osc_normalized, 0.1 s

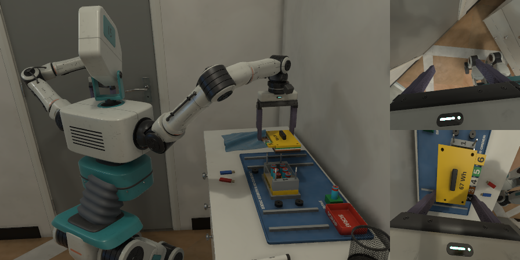R 318 -556 161, -1 1 -100, -53 85 1, 105. L 334 338 158, 0 0 -100, 0 -100 0, 128. Base. Camera -716 -867 610, 79 50 -37, 52 -85 -6

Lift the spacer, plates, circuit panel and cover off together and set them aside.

[0.093, 0.022, 0.003, 0.000, 0.000, 0.000, -0.50, 0.000, 0.000, 0.000, 0.000, 0.000, 0.000, -1.00, 0.000, 0.000, 0.000]
